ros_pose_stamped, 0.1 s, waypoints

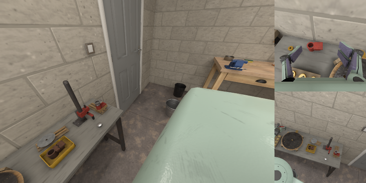R 759 521 134, 73 31 -62, 39 -92 1, 106. Base. Camera 209 -70 609, 49 -65 -58, -80 -61 0
pose: {position: {x: 0.7591, y: 0.5211, z: 0.1340}, orientation: {x: -0.880, y: -0.182, z: -0.429, w: 0.085}}
gripper: {position: 0.1062}
base: {forward: 0.0000, left: 0.0000, turn_left: 0.000}

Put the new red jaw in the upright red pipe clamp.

pose: {position: {x: 0.7613, y: 0.5514, z: 0.0861}, orientation: {x: -0.879, y: -0.190, z: -0.427, w: 0.091}}
base: {forward: 0.0000, left: -0.0001, turn_left: 0.000}
